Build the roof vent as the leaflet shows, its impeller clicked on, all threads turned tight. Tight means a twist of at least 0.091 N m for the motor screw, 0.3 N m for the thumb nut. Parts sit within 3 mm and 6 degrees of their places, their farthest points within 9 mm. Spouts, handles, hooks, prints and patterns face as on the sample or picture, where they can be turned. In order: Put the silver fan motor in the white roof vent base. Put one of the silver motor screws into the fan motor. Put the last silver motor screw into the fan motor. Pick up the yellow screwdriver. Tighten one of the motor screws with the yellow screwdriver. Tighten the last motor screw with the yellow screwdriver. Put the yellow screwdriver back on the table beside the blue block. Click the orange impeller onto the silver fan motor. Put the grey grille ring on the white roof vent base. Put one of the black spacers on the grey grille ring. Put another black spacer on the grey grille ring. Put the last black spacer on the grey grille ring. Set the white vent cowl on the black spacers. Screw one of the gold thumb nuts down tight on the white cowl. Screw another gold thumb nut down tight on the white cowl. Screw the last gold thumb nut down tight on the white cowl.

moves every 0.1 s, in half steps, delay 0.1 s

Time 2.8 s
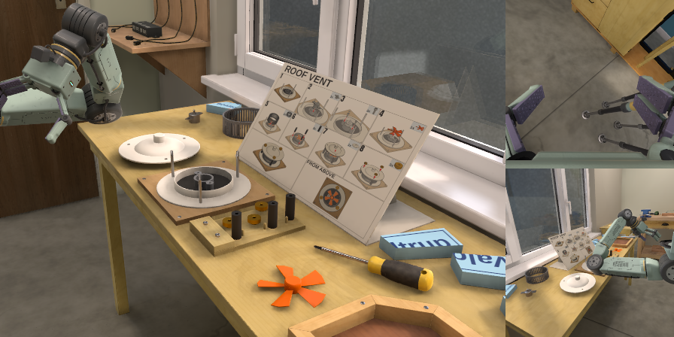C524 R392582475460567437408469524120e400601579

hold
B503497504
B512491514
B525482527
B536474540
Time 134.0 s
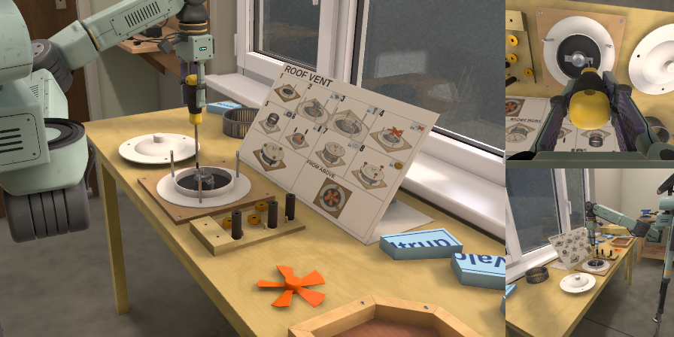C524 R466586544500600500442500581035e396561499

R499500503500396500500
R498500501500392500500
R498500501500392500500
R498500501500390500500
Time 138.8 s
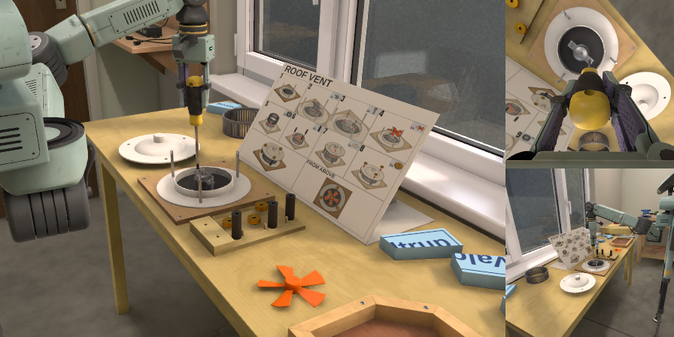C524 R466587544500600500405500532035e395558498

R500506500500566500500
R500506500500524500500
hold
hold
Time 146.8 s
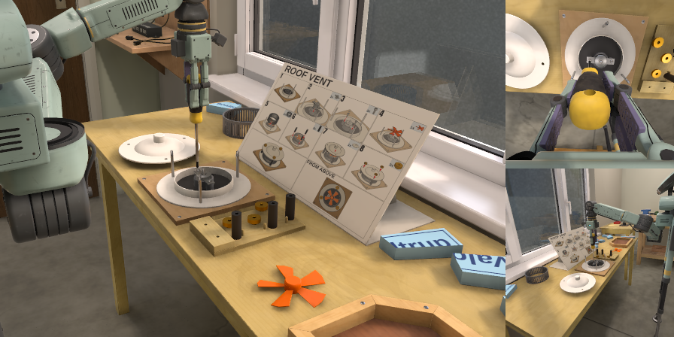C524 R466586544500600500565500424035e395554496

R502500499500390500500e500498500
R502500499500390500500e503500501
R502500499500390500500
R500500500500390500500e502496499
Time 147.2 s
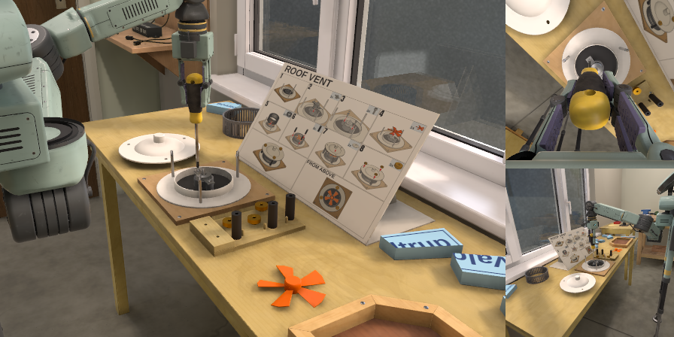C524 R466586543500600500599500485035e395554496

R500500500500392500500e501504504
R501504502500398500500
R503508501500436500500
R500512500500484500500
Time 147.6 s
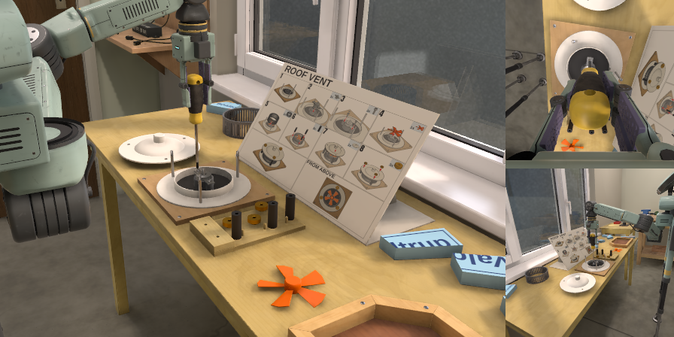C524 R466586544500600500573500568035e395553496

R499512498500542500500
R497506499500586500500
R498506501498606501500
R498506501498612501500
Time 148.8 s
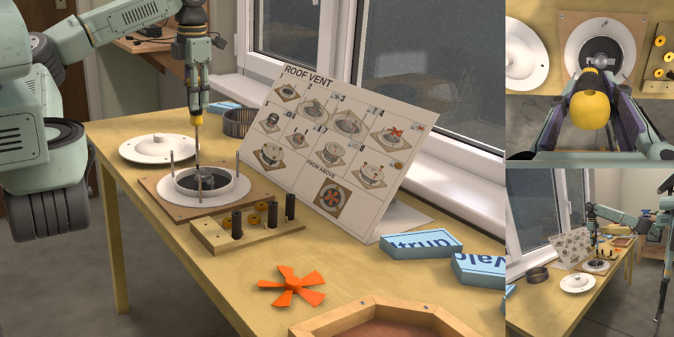C524 R466587544500600500545500411035e394557497

R501506502499612503500
R501506502501612502500e504508505
R501506502500614500500e499496498
R501506502498612501500
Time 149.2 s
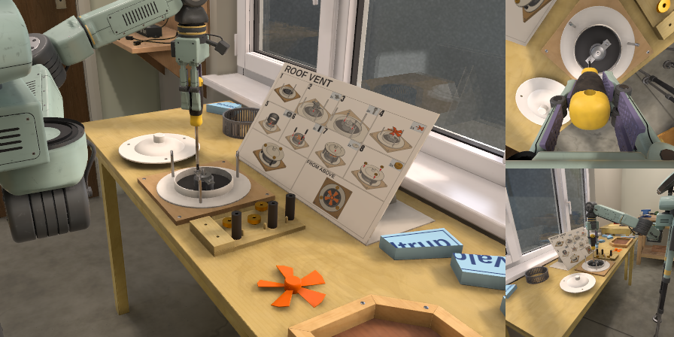C524 R466587544500600500466500406035e394558498

R503506501501610502500
R503506501501612502500e502498499
R501506502500612500500e499492496
R501506502500612500500
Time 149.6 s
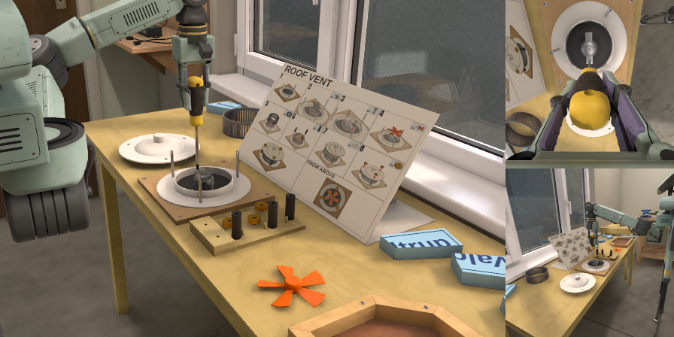C524 R466587544500600500408500461035e395558498

R503506501500610500500e500500500
R503506501500610500500
R502506499500612500500e499510504
R502506499500606500500
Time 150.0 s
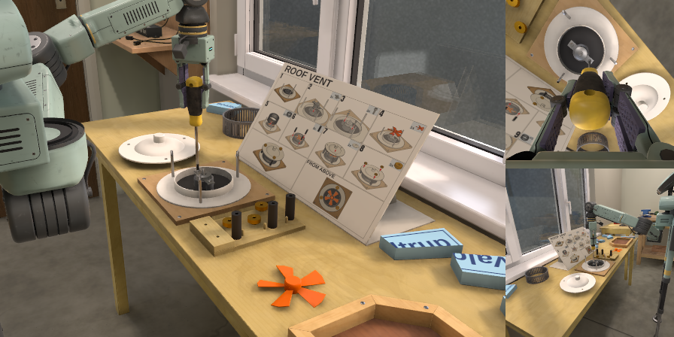C524 R466587544500600500408500540035e395558498

R502506499500564500500
R500506500500524500500
R500506500
hold
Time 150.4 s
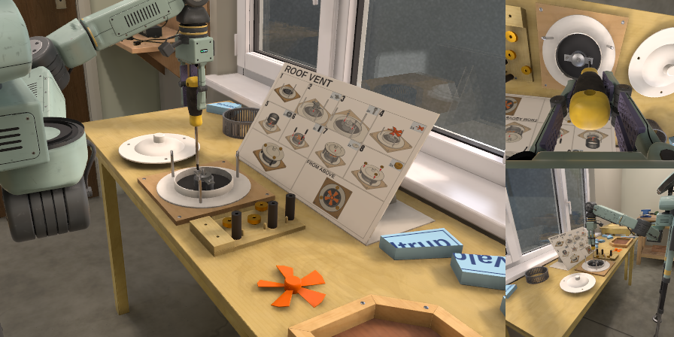C524 R466587544500600500439500579035e395560499

R500504500
R500494500
R500484500498494501500
R500484500500456500500
R500494500500414500500
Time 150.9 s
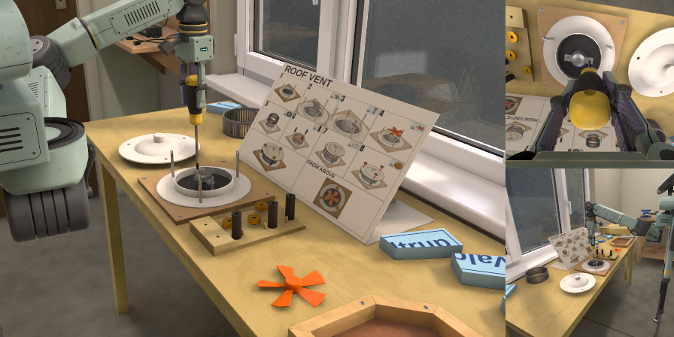C524 R466586544500600500437500578035e396559499

R498500501500394500500
R499500503500392500500
R498500501500392500500
R498498501500392500500e498486492
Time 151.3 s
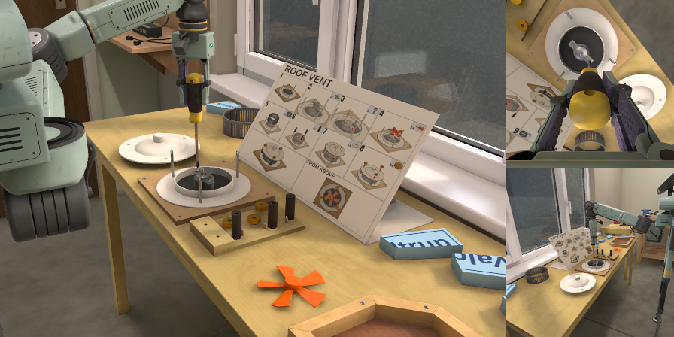C524 R466585544500600500402500517035e395555497

R497500499500394500500e497496497
R500500500500390500500e497502499
R500500500500390500500e498506501
R499500498500390500500
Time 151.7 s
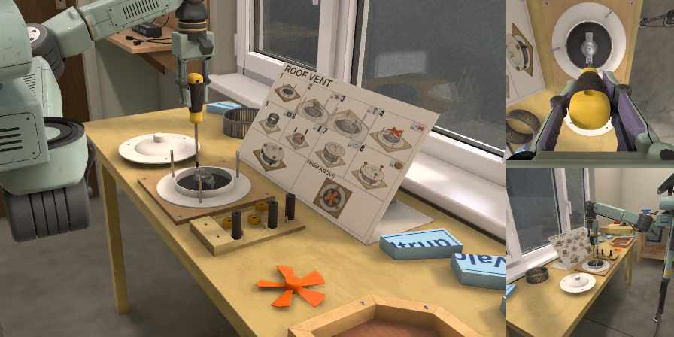C524 R466586544500600500419500441035e395553496

R499500498500392500500e497498499
R499500498500390500500e499506503
R499502498500390500500e499508503
R499500498500388500500e500500500
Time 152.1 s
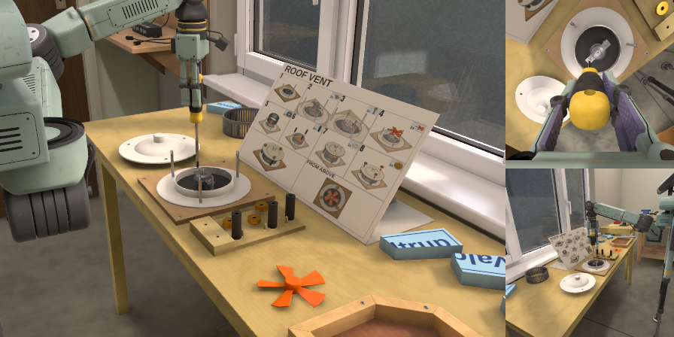C524 R466586544500600500488500401035e395553496

R499498498500390500500e500498500
R500500500500390500500e500500500
R502502499500392500500e501502502
R502502499500392500500e500500500
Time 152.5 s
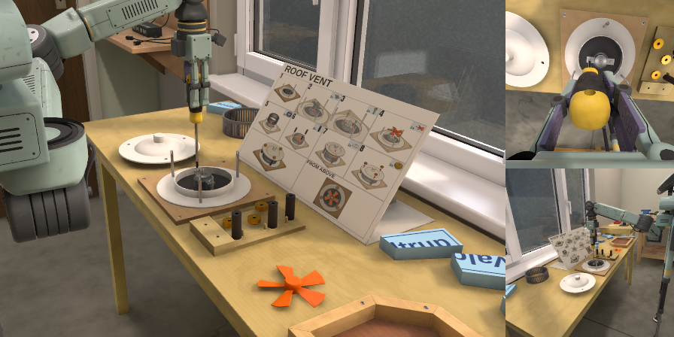C524 R466586544500600500566500425035e394554496

R502500499500390500500e499496498
R502500499500390500500e502498499
R502500499500390500500e501502502
R500500500500392500500
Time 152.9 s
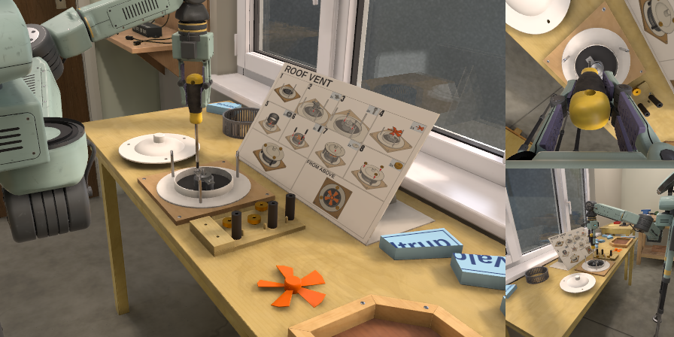C524 R466586544500600500599500486035e395553496

R500500500500390500500e502496499
R500500500500396500500e503506503
R502508499500436500500
R500514500500486500500
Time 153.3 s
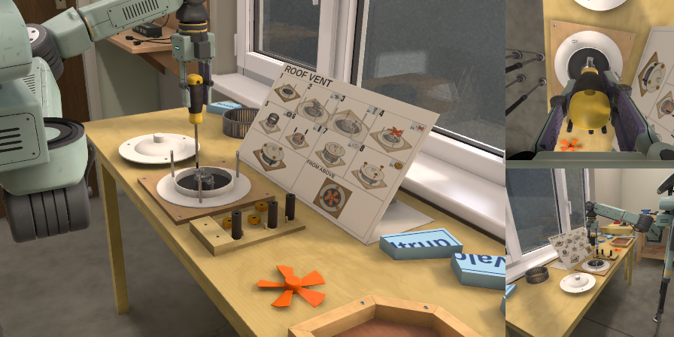C524 R466586543500600500572500569035e395554496

R500512500500542500500
R498506501498586501500
R498506501498606501500
R498506501498608501500e497510503
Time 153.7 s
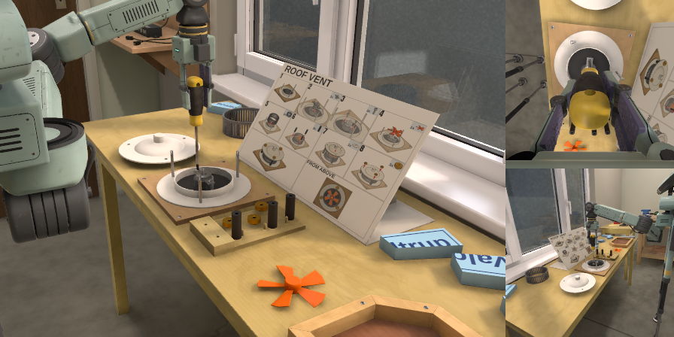C524 R466588543500600500586500550035e394556497

R497506499500612500500
R498506501500612500500
R498506501498614501500e499498498
R499506503499612503500
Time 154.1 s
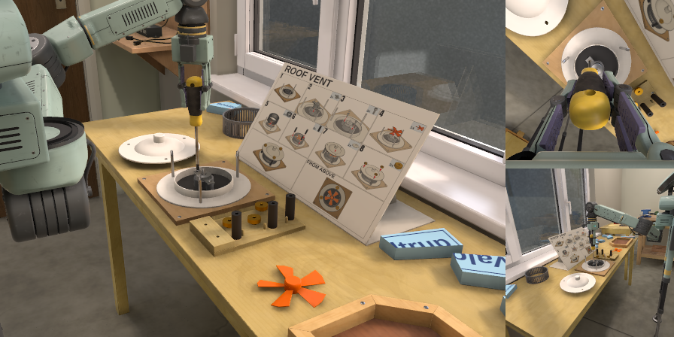C524 R466588543501600501596500473035e394559498

R498506501501612502500
R499506503500612500500e499496498
R499506503498612501500
R501506502500612500500e501502502
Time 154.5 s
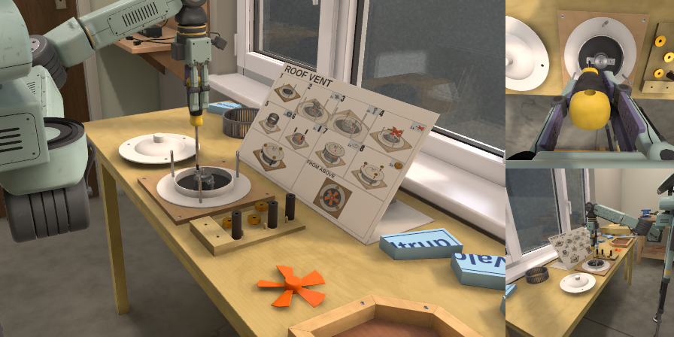C524 R466588543500600500554500416035e394558498

R501506502501612502500e499494498
R501506502500612500500
R501506502500610500500e501508504
R501506502500612500500e502496499
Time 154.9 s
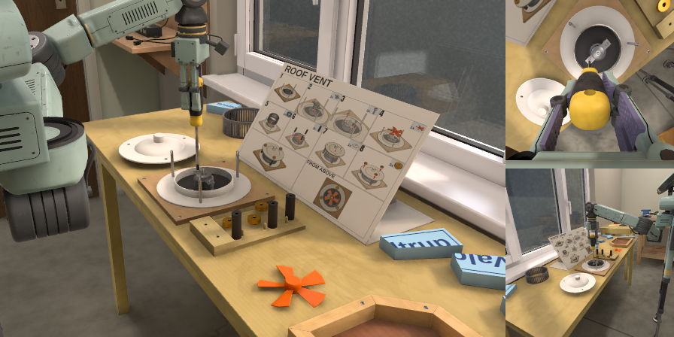C524 R466588544500600500466500406035e394558498

R503506501500612500500
R503506501500612500500e504508505
R503506501500612500500e502496499
R503506501500610500500
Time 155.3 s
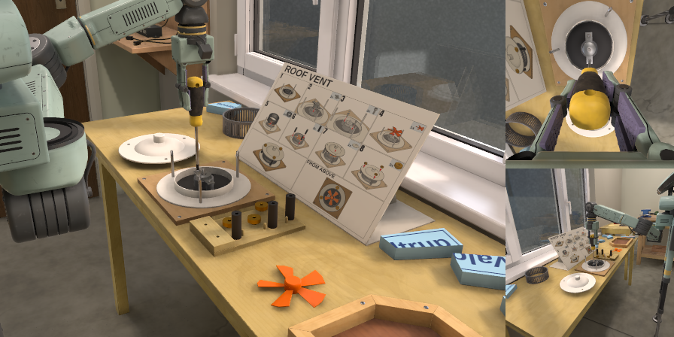C524 R466588544500600500408500461035e395558498

R503506501500612500500
R503506501500612500500e501504502
R502506499500610500500e499490496
R502506499500606500500
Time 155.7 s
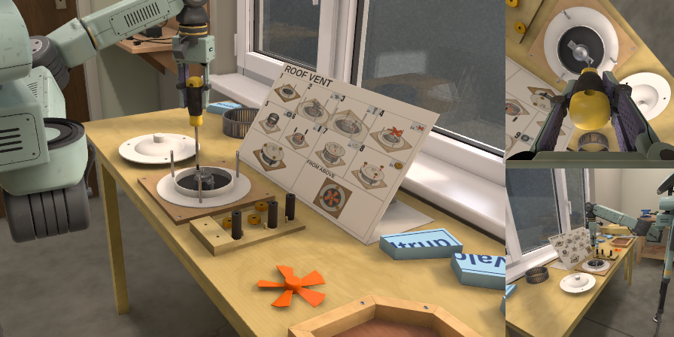C524 R466588544500600500408500540035e395559498

R502506499500566500500
hold
hold
hold
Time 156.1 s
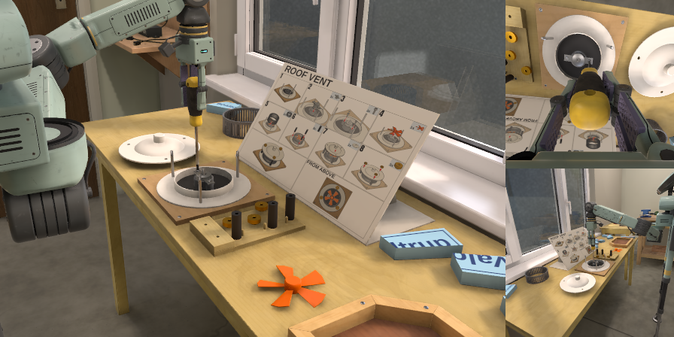C524 R466588544500600500439500579035e395559498

R500494500
R500484500498494501500
R500484500500456500500
R498492501500414500500
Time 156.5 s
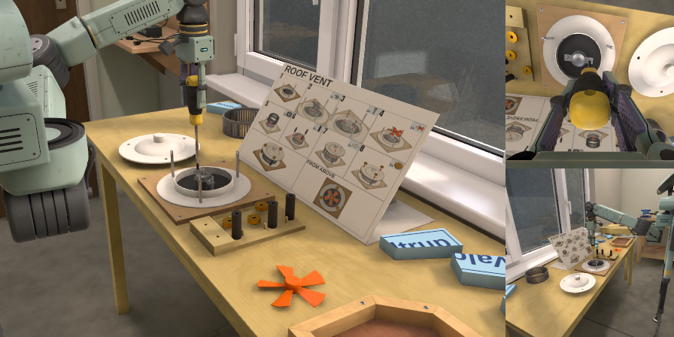C524 R466586544500600500437500578035e396558498

R498500501500394500500
R498500501500392500500
R498500501500392500500e498486492
R498500501500392500500e497498499
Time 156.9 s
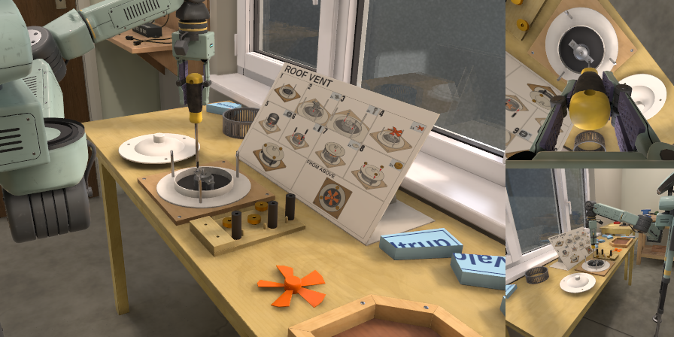C524 R466586544500600500404500527035e395554496

R500500500500390500500e498502501
R500500500500390500500e498502501
R499500498500390500500e497500499
R499500498500392500500e497500499
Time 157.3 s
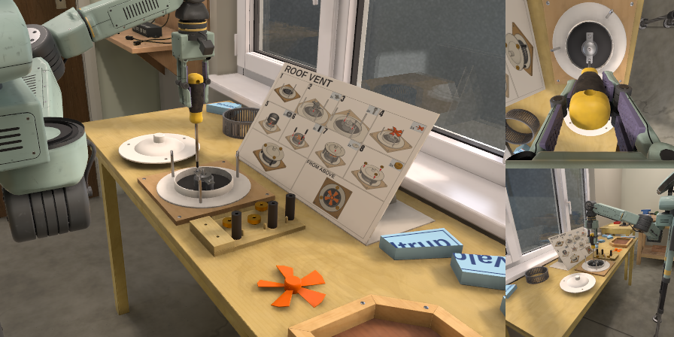C524 R466586544500600500414500448035e395554496

R499500498500392500500e499498498
R499500498500390500500e497500499
R499500498500392500500e497500499
R500500500500390500500e497502499
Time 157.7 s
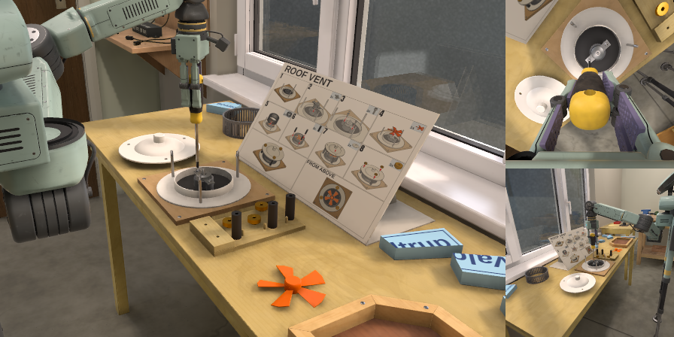C524 R466586544500600500489500401035e395553496

R500502500500392500500e501504502
R500500500500392500500e500500500
R501500497500392500500e499498498
R501500497500390500500e500500500
